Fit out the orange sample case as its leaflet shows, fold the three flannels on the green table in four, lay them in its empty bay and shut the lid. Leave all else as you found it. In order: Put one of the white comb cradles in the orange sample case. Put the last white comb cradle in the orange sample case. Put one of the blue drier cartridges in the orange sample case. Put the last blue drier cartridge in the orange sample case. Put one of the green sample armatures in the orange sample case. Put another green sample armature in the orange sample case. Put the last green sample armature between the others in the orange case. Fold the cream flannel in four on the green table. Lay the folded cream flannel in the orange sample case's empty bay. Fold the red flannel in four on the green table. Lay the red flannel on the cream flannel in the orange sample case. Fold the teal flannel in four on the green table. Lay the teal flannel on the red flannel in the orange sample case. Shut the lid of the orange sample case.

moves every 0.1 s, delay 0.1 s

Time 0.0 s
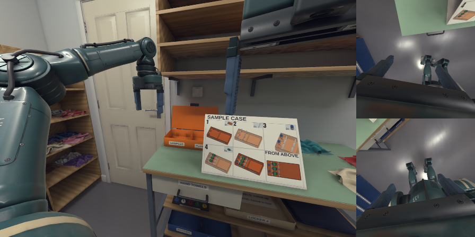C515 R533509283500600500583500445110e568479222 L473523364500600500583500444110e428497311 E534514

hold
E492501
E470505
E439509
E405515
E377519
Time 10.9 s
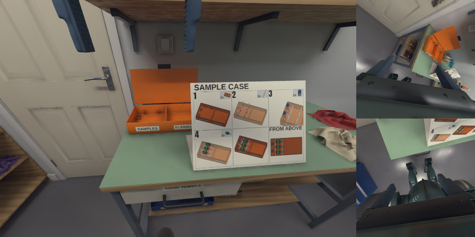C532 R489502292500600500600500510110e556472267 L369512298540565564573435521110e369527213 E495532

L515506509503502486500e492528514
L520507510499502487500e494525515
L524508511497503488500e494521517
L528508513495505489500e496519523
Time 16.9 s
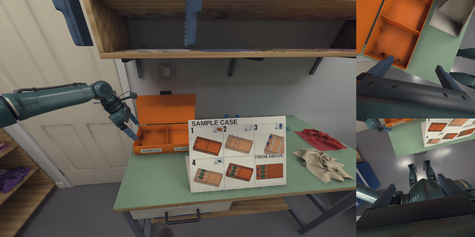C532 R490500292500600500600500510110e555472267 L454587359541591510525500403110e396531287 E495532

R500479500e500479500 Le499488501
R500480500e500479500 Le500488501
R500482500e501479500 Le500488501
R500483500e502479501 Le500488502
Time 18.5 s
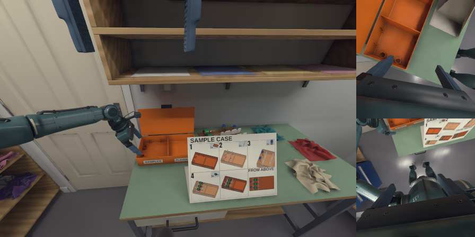C532 R489502292500600500600500510110e556472267 L454608359541591510525500403110e396540289 E495532

E509510
E528533
E549558
E559571
E550561
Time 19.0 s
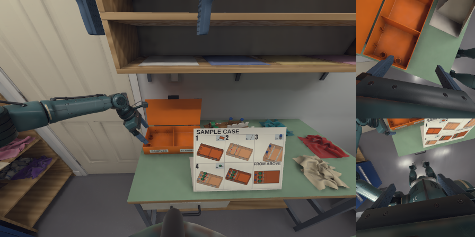C540 R497499294500600500600500498110e560469261 L470605364542591505514500401110e404537302 E502540

hold
hold
hold
hold
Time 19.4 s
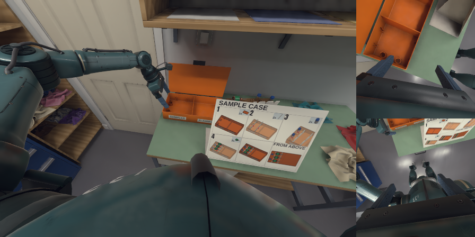C550 R506495296500600500599500484110e564465255 L489602369542591500500500400110e416534317 E510550

hold
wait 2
L512503503501500500490
L524507505501500499480
L531509506500499499500
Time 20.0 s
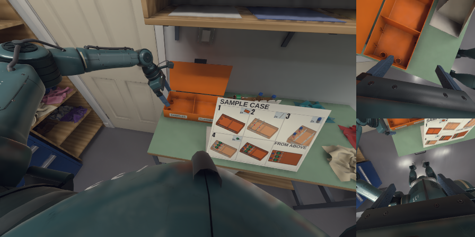C550 R506495296500600500599500484110e564465255 L492602370543590500499500400106e420535319 E510550

L531508507500499499478
L531507507500499498500
L530508506500499498486e527507506
L530508506e529506505
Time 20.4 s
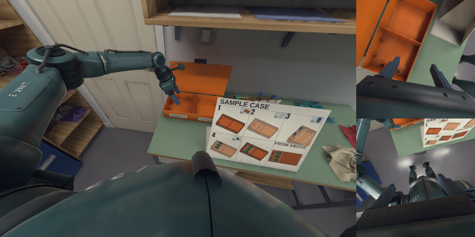C550 R506495296500600500599500484110e564465255 L503605373544590500501500400080e428538321 E510550

L530508507500499499489e531507504
L530508506
L530507507501499498489
L530508506
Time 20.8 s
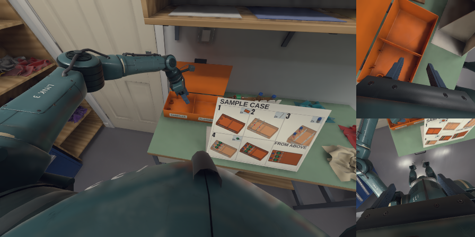C550 R506495296500600500599500484110e564465255 L517609376546589501502500400056e444542323 E510550

L528508506500499499500
L518505503
L506501502
L500500501
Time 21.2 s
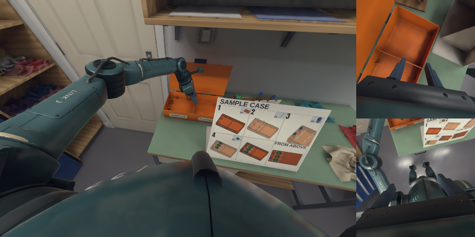C550 R506495296500600500599500484110e564465255 L526611378547588501503500400050e453545322 E510550

hold
hold
L499500500
B500499499
